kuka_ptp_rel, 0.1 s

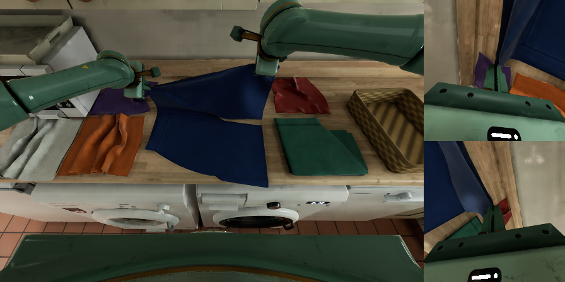R joints 95 33 -96 100 77 -88 17, 586 -142 1210, 65 -4 -75, 75 -11 66, 2. L joints 73 41 -86 83 63 -60 -22, 635 245 1087, 64 -5 -76, -76 5 -64, 3. Torso joints 497. Base. Head 0 56. Camera 96 0 1523, 56 0 -83, 0 -100 0

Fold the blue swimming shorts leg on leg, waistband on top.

R: PTP_REL {A1 -0.63, A2 0.02, A3 -0.17, A4 -0.04, A5 -0.84, A6 0.41, A7 0.11}
R: GRIP(0.6)
L: PTP_REL {A1 -0.65, A2 0.30, A3 -0.10, A4 0.48, A5 -0.94, A6 0.36, A7 0.55}
L: GRIP(0.3)
